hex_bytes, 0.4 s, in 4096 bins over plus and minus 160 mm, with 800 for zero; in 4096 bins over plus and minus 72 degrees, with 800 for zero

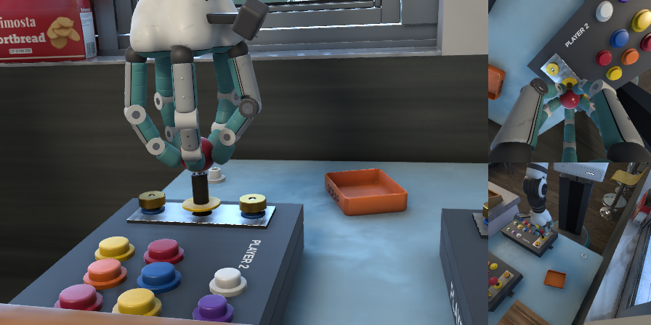R -51 133 507, 0 100 0, -95 0 32, 28, tips 0 -23 146, 21 -7 147, 13 17 147, -13 17 147, -22 -7 146. Base. Camera 1050, -1 28 96, 100 5 0

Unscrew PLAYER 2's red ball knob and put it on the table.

8028017FB800800800CEE8007B58178687E082E83586082E7C685A82E7AC7E6827800800800
